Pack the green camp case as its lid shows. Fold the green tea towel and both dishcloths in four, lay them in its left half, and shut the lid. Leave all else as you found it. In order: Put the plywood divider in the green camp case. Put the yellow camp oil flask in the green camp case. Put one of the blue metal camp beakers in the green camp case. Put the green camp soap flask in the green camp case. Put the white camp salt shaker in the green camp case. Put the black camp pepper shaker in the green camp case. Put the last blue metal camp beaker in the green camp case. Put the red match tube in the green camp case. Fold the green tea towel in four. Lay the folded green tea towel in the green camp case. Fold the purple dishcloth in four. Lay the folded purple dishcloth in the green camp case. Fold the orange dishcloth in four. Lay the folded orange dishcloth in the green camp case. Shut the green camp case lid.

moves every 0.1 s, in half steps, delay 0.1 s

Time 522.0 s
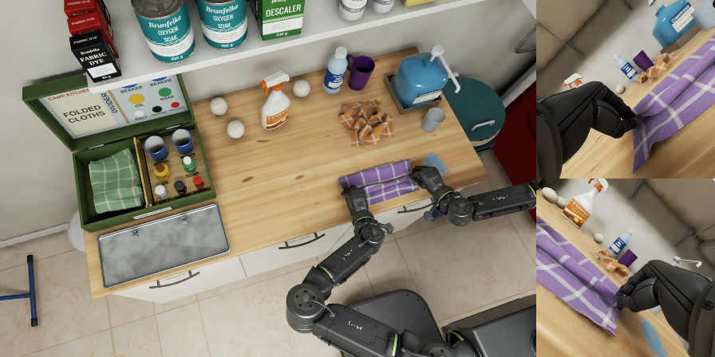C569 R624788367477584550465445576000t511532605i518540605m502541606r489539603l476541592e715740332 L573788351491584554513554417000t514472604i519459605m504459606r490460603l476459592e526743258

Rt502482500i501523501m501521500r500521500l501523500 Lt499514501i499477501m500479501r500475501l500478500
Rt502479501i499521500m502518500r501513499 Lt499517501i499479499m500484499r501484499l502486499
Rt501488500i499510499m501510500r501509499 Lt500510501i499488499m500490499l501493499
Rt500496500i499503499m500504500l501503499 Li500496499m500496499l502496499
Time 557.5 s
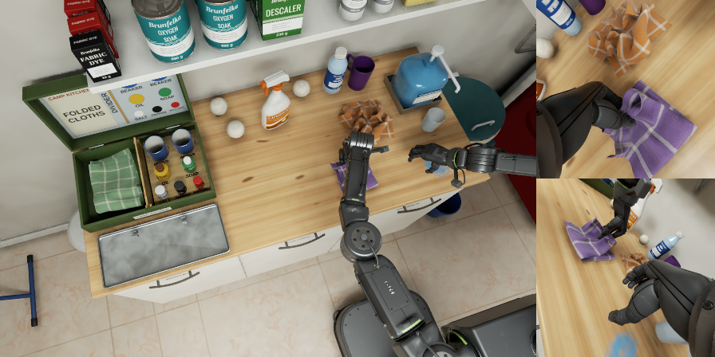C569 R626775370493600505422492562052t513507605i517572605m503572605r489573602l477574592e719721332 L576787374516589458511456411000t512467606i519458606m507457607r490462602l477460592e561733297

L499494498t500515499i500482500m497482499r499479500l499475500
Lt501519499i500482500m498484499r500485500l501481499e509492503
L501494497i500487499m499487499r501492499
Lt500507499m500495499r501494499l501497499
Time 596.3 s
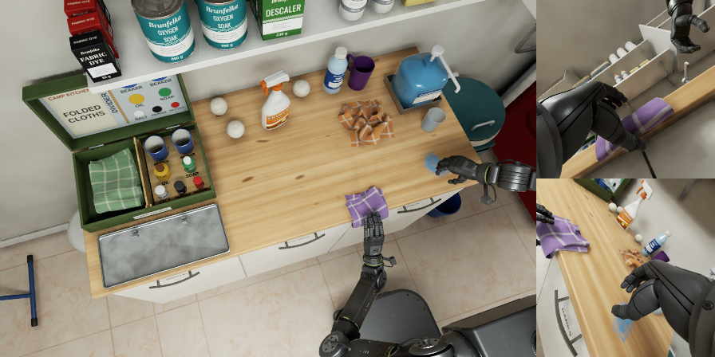C569 R643771359489599508424486564032t513517605i517561605m503562605r489562602l476563591e739731322 L590797331488504599501600496070t513502604i518420606m504420605r489419602l477420590e555792229

hold
L499498498
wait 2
R484500495499494498500t500495500i500505500m500505500r500505500l501505500
R468502494499490498500t500489500i500511500m500510500r500511500l501511500
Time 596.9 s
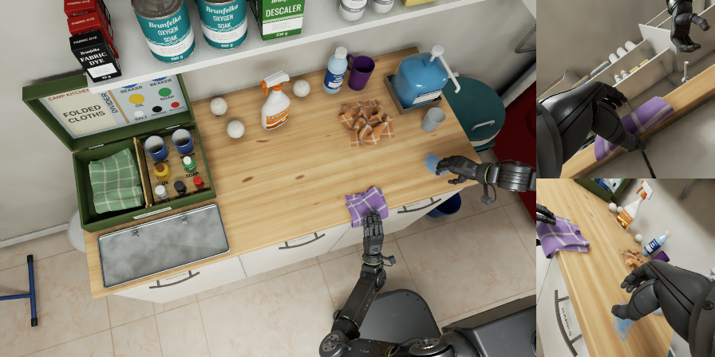C569 R643771359489599508424486564032t513517605i517561605m503562605r489562602l476564591e739731322 L589797332488504599501600496070t513502604i518420606m504420605r489419602l477420590e555792230

R449504492499482496500t500488500i500512500m500511500r500512500
R438504491499478496500m500508500l500506500
R431504489498474494500
R429506490498474494500e439494533
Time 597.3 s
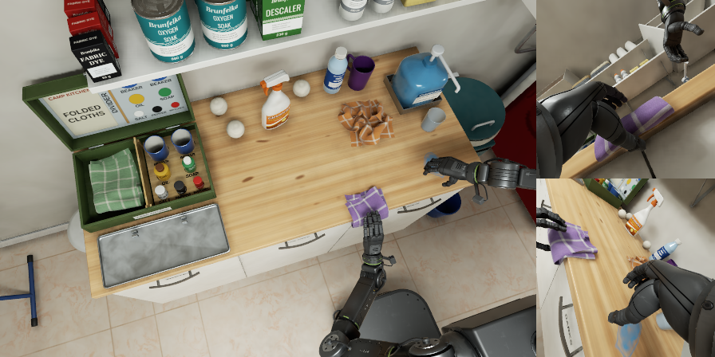C569 R634772358491599506417489555056t512505605i517574605m503574605r489574602l477575591e733732326 L589797332488504599501600496070t513502604i518420606m504420605r489419602l477420590e555792230

R429506490498474494500
R429504490497476497500l500501500
R429504488497474497500
R429504488499474496500l500501500
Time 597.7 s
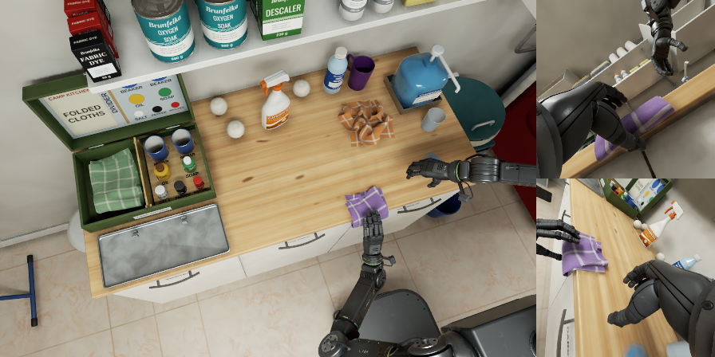C569 R622773356494600503409493541058t512504605i517574605m503574605r489575602l477576591e721731331 L589797332488504599501600496070t513502604i518420606m504420605r489419602l477420590e554793229

R430508485499474496500
R432510480499472496500
R435512475499472498500
R436514473499470498500
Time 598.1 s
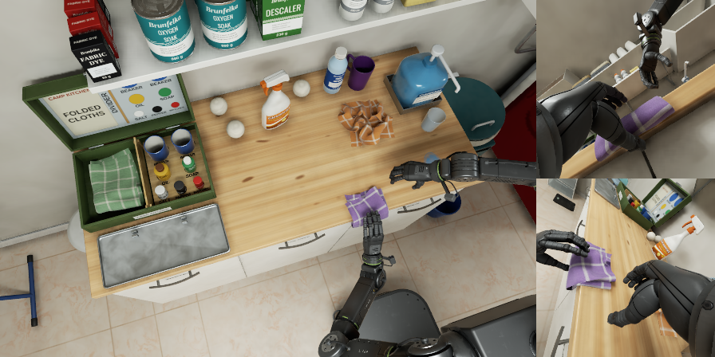C569 R609775353496600501403496526058t512504605i517574605m503574605r489575602l477576591e709732335 L589797332488504599501600496070t513502604i518420606m504420605r489419602l477420590e554793229

R436516473501470497500
R436516473501470497500e434506503
R436514473502470499500
R438516472500470500500
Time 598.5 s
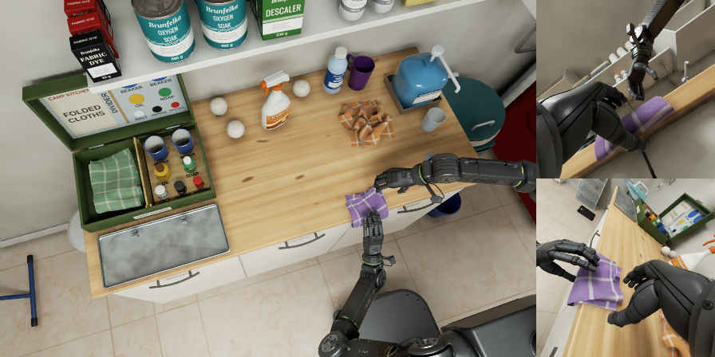C569 R598778349498600500400498508058t512504605i517574605m503574605r489575602l477576591e697734336 L589797332488504599501600496070t513502604i518420606m504420605r489419602l477420590e554793229

R443522473500472500500
R448530475499476498500
R462536481500482500500
R475538487
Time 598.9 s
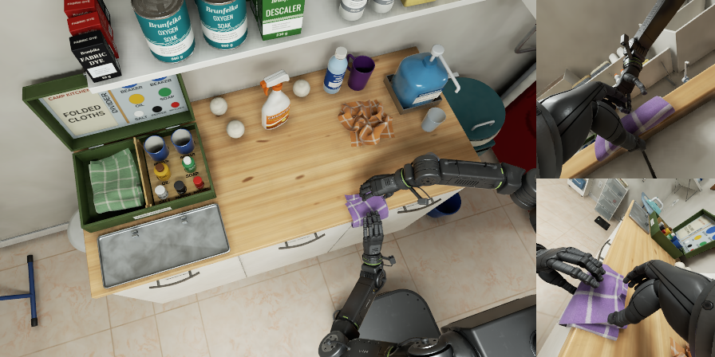C569 R588782344499600500400499491058t512504605i517574605m503574605r489575602l477576591e685737335 L589797332488504599501600496070t513502604i518420606m504420605r489419602l477420590e555792229

R489536493
R497530497
R503526497500500500500
R503522497
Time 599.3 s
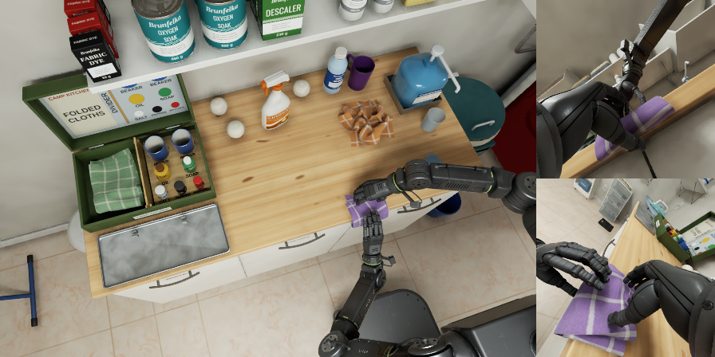C569 R585789343498600500401498488058t512504605i517574605m503574605r489575602l477576591e681741334 L589797332488504599501600496070t513502604i518420606m504420605r489419602l477420590e555792229

R502516499
R502512499i500499500r500498500l500499500
Rt500505500i500497500m500498500r500494500l500494500
Rt501510500i500495500m500497500
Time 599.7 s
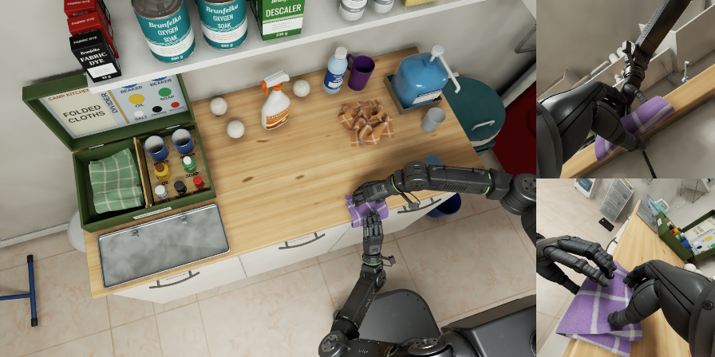C569 R585792343498600499401498488057t512504605i517574605m503574605r489574602l477575592e681743333 L589797332488504599501600496070t513502604i518420606m504420605r489419602l477420590e555792229

Rt501511500i500494500m500496500r500495500l500496500
Rt500507500m500496500r500496500l500497500
Ri500496500m500495500r500494500l500495500
Ri500497500m500495500r500494500l500494500
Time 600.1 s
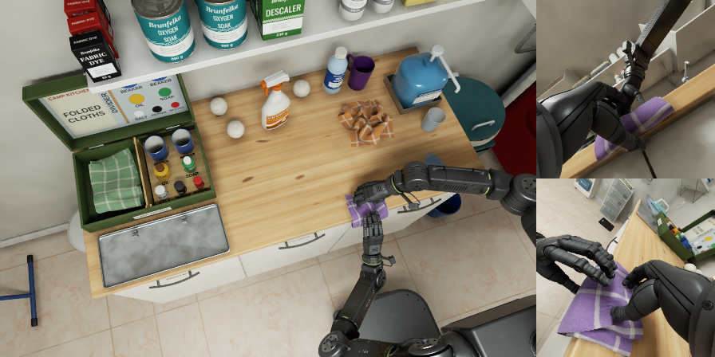C569 R585792343498600500401498488043t513514605i517568605m503571605r489567602l477569592e681743333 L589797332488504599501600496070t513502604i518420606m504420605r489419602l477420590e555792229

Ri500497500m500495500r500495500l500495500
Rm500496500r500496500l500496500
Ri500498500m500497500r500496500l500497500
Rm500497500l500497500
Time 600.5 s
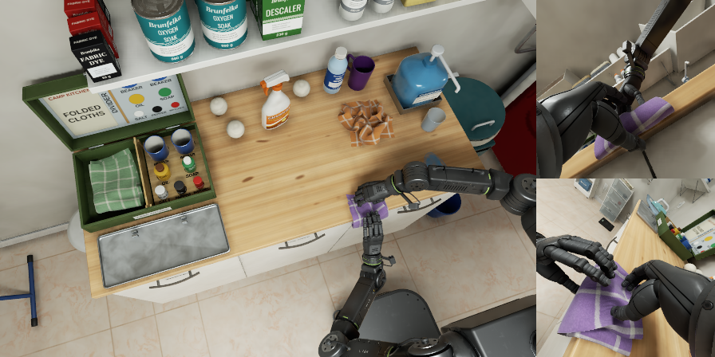C569 R585792343498600500401498488038t513514605i517564605m503565606r489561602l477562592e681743333 L589797332488504599501600496070t513502604i518420606m504420605r489419602l477420590e555792229

Ri500498500r500498500
Rt500501500m500498500r500498500l500498500
Ri500498500m500498500r500498500l500498500
Rt500502500r500498500
R504500499m500498500l500498500
R504502499i501499500r500499500
Rt500502500i501498500m500498500r500498500l500498500
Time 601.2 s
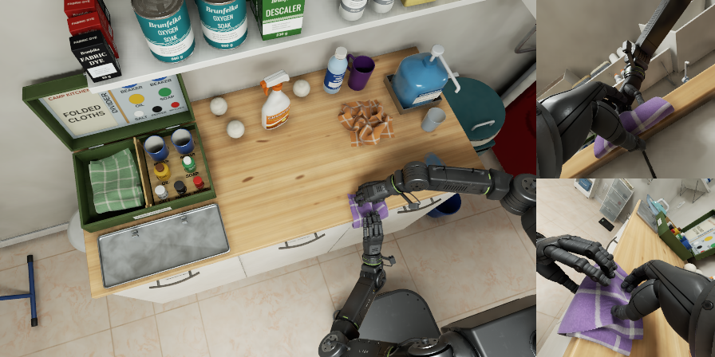C569 R585792343498600500401498488034t513516605i517561605m503562606r490556602l477558592e681743333 L589797332488504599501600496070t513502604i518420606m504420605r489419602l477420590e555792229

R502502499
R502504499m500498500
Rt500502500m500498500r500499500l500499500
R501504497t500503499i500499500r500499500
Rm500498500
Rr500499500l500499500
hold
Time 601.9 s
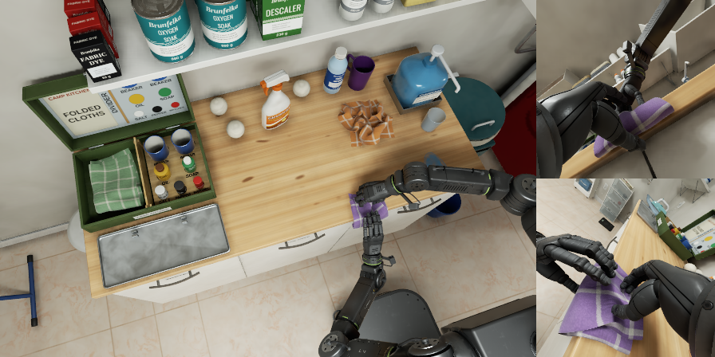C569 R585792343498600500401498488029t513518604i518559605m503560605r490554602l476555592e681743333 L589797332488504599501600496070t513502604i518420606m504420605r489419602l477420590e555792229

hold
hold
R502498499
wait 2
R501500497
hold
Rt499496500i500505500m500505500r500506501l500505501
Rt499489500i500513500m500512500r500515501l499516501
Rt500485500i500516500m500516500r500519500l499519500
Rt500486500i500513500m500515500l500516498
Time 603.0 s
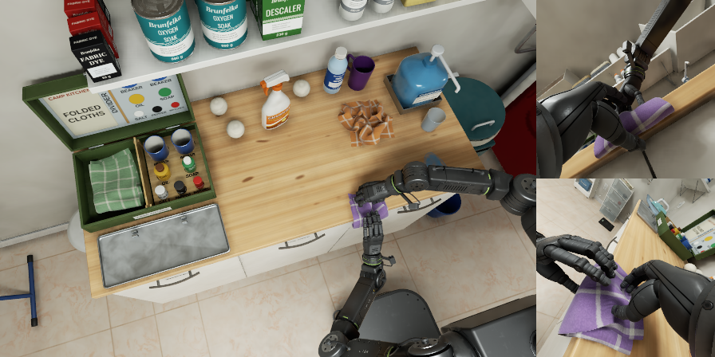C569 R585792343498600500401498488036t513515604i518564605m503563605r489560603l476562593e681743333 L589797332488504599501600496070t513502604i518420606m504420605r489419602l477420590e555792229

Rt500489500m500511500r500510499l502508498
Rt500493500m500508500
Rl501502499
hold
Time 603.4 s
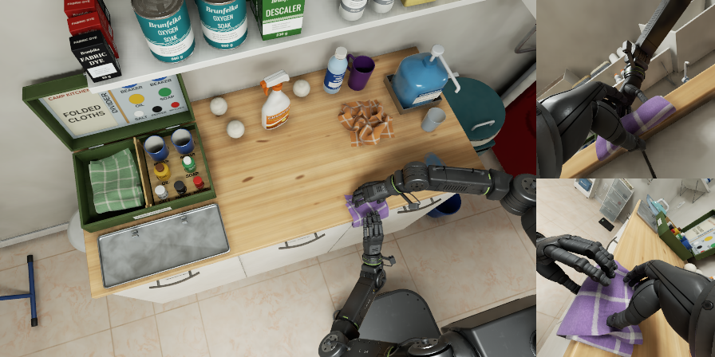C569 R585792343498600500401498488065t512500604i518576605m503578605r489576602l477577591e681743333 L589797332488504599501600496070t513502604i518420606m504420605r489419602l477420590e555792229

Rt500506501i500498500m500499500r500496500l500496501
Rt501516500i499493500m500495500
Rt501526499i499488500m500492500r500496500
Rt501524498i499488500m500492500r500498500l499501499
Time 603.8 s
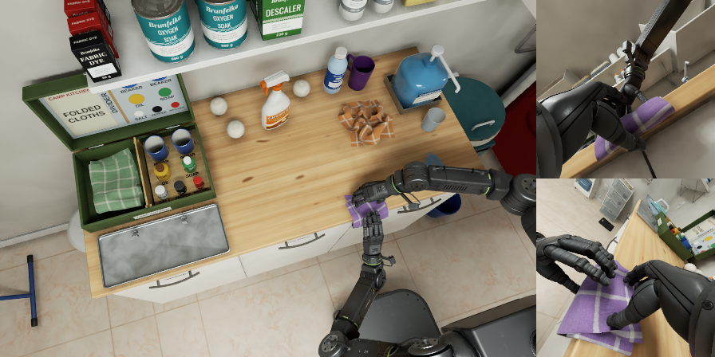C569 R585792343498600500401498488060t513504605i518574605m503578605r489573602l478572592e681743333 L589797332488504599501600496070t513502604i518420606m504420605r489419602l477420590e555792229

Rt501515497i500490499m500490499r500493500l499497499
Rt500506498i500492499m500489499r500488500l499491499
Rt499500500m500491500r500487500l500489499
Rt499497501r500491500l500492499
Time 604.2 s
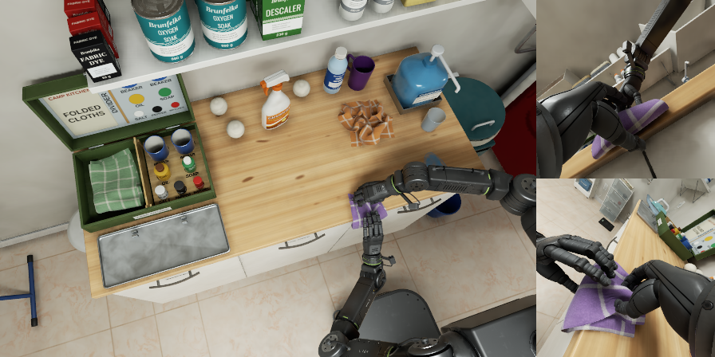C569 R585792343498600500401498488025t514526603i517561605m503566604r489566602l477566593e681743333 L589797332488504599501600496070t513502604i518420606m504420605r489419602l477420590e555792229

Rt499496501m500497500r500494500l500495500
Rm500497500r500496500l500497500
Rt500497500l500498500
Rt500497501
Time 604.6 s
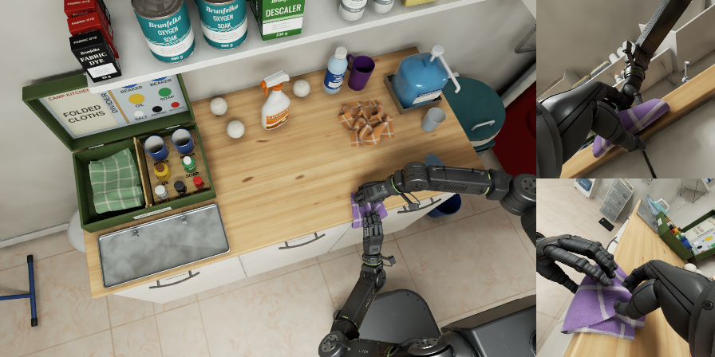C569 R585792343498600500401498488024t513523604i517558605m503561605r489556602l477557592e681743333 L589797332488504599501600496070t513502604i518420606m504420605r489419602l477420590e555792229

Rr500499500l500499500
hold
Rr500499500l500499500
Rt500498500i501502501m500501501r500502500l500501500
R504502499t500487502i501513503m500512502r500514502l499512500
Rt500474500i500523501m500523501r500529501l497525497
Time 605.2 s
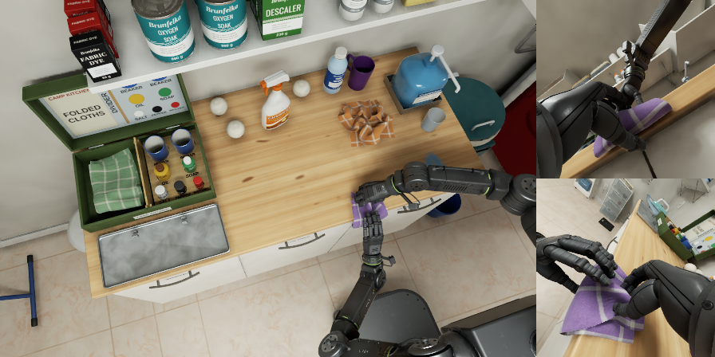C569 R585792343498600500401498488028t513520604i518559605m503560605r489556602l477557592e681743333 L589797332488504599501600496070t513502604i518420606m504420605r489419602l477420590e555792229

Rt500472498i500525499m500526500r500532499l499525496
R502504499t500476496i500522496m500523498l500519494
Rt500483495i500516495m500518497l502509496
Ri500507497m500514497l501504498
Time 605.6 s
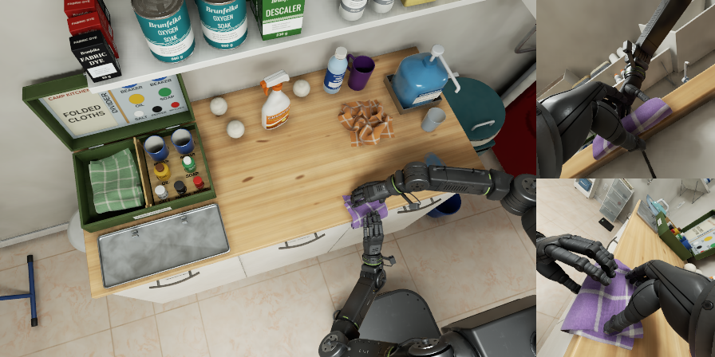C569 R586792343498600500401498488081t513490603i518588605m503588605r489589602l475585587e682743333 L589797332488504599501600496070t513502604i518420606m504420605r489419602l477420590e555792229

Rt500501500i500501500l501502499
R501500497i500498501m500503500
Rt500505502m500499501
Rm500497501
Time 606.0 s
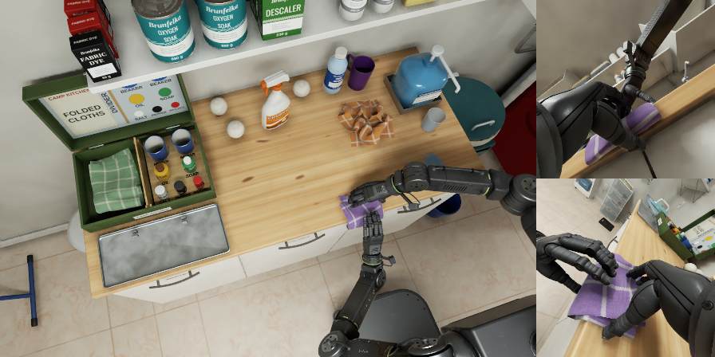C569 R586793343498600500401498488081t513488602i518590604m503598603r489590602l476588586e682743333 L589797332488504599501600496070t513502604i518420606m504420605r489419602l477420590e555792229

Rm500496501
Rm500495501
Rm500494501
Rm500494502
Rm500494502
hold
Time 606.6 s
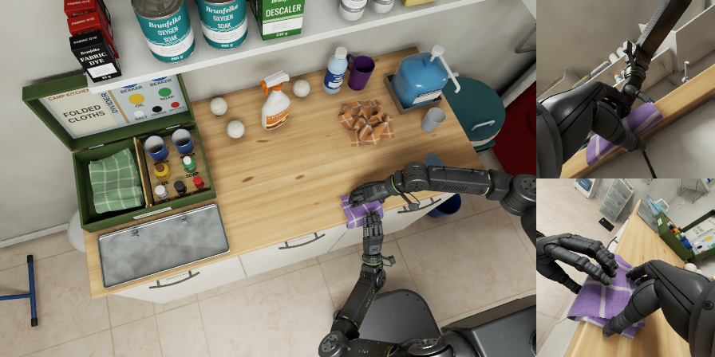C569 R585793343498600500401498488081t513489603i517589604m503593605r489590602l476588586e681743333 L589797332488504599501600496070t513502604i518420606m504420605r489419602l477420590e555792229

Rm500495501
Rm500495501
Rm500495501
hold
Rm500495501
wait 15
Rm501497500
hold
hold
hold
hold
Rm500498501
hold
hold
hold
Rm499498501
hold
hold
hold
hold
hold
hold
hold
hold
hold
Rm500499500
hold
hold
hold
hold
hold
hold
hold
hold
hold
hold
hold
hold
R502502499
R502504499
hold
Rm500499501
R501504502
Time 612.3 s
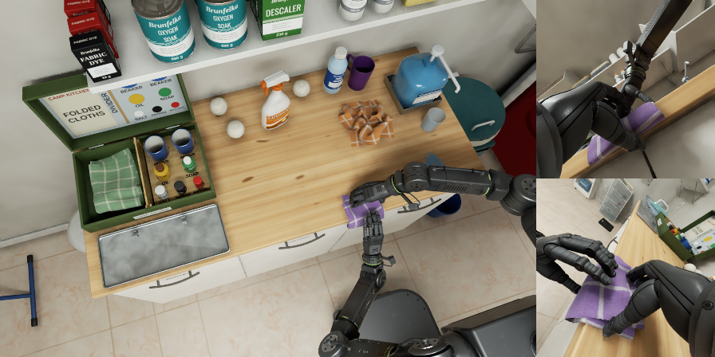C569 R585793343498600500401498488081t513489603i517589604m503589605r489590602l476588586e682744333 L589797332488504599501600496070t513502604i518420606m504420605r489419602l477420590e555792229

R500504506
R497504511
R496504514
R497504516m498499501
